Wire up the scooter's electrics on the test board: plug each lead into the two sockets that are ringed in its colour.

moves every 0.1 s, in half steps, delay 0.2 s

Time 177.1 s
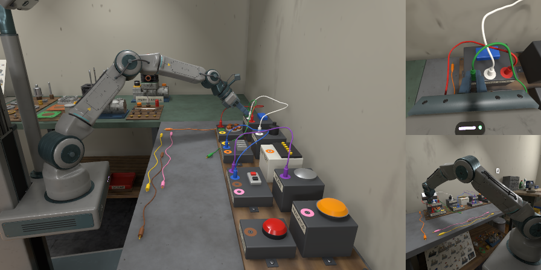C522 R552599556573569503504500400010e430539522

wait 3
R500496500
hold
hold
R500496502500500500510
hold
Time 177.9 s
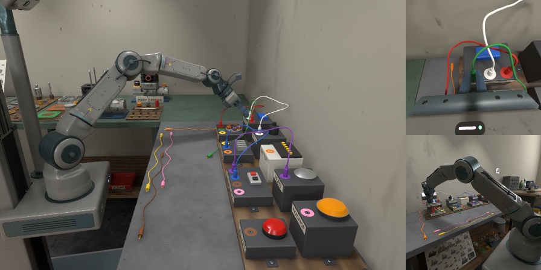C522 R552599556571570503504500400010e430539521

hold
hold
R492494499
R480482497
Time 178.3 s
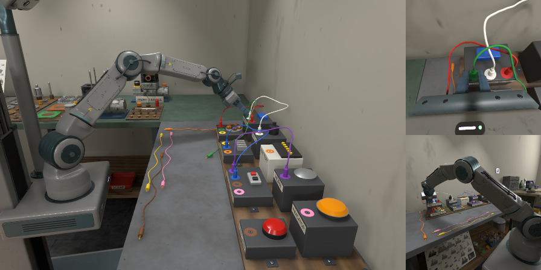C522 R552598557571570503504500400020e430539521

R460466497
R438452496e441454492
R413440498501498504500e424440482
R391436497501494508500
